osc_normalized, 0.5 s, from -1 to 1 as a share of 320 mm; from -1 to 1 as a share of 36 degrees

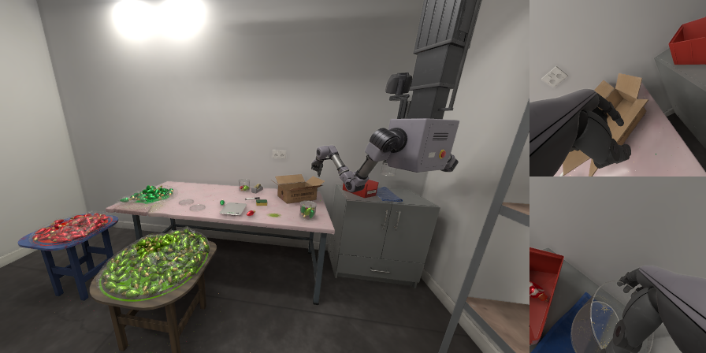R 467 -490 1076, -1 0 -100, 87 -50 -1, 96, tips 15 -22 118, 26 109 122, 5 107 125, -16 103 122, -39 99 104. L 563 184 1020, 0 0 -100, -92 39 0, 19, tips 15 -23 124, 22 -70 126, 5 -43 74, -11 -40 66, -27 -37 60. Base. Camera -630 1159 1391, 89 -38 -26, -39 -92 2

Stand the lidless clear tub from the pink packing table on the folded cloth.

[-0.009, 0.012, -0.178, -0.001, -0.001, -0.014, -1.00, 0.000, 0.000, 0.000, 0.000, 0.000, 0.000, 0.000, 0.000, 0.001, 0.000, 0.000, 0.000, 0.000, 0.000, 0.000, 0.000, 0.000, 0.000, 0.000, 0.000, 0.000, 0.61, 0.000, 0.000, 0.000, 0.000, 0.000, 0.000, 0.000, 0.000, 0.000, 0.000, 0.000, 0.000, 0.000, 0.000, 0.000, 0.000, 0.000, 0.000]
